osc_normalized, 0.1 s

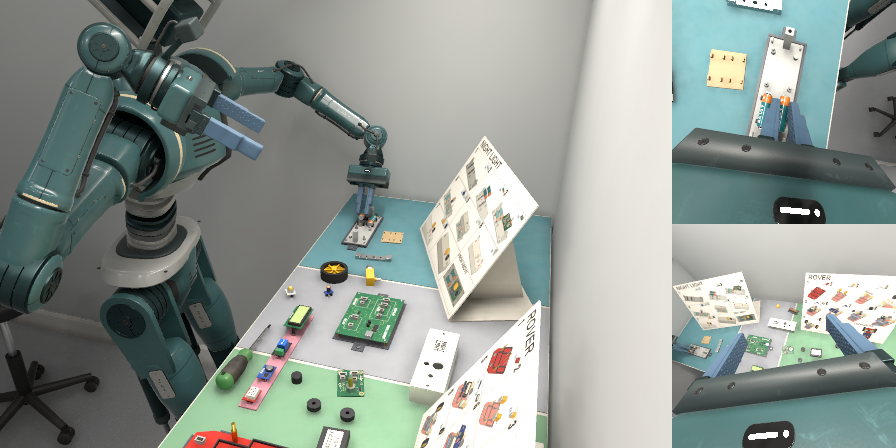R 307 -383 486, 83 13 -55, 17 -98 2, 110. L 428 324 45, -13 -58 -80, -97 23 -1, 13. Base. Camera 487 -1135 732, -8 89 -45, 100 9 -1

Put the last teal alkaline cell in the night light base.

[0.000, 0.000, 0.000, 0.000, 0.000, 0.000, -1.00, -0.003, -0.002, -0.008, 0.000, 0.000, 0.000, 1.00, 0.000, 0.000, 0.000]
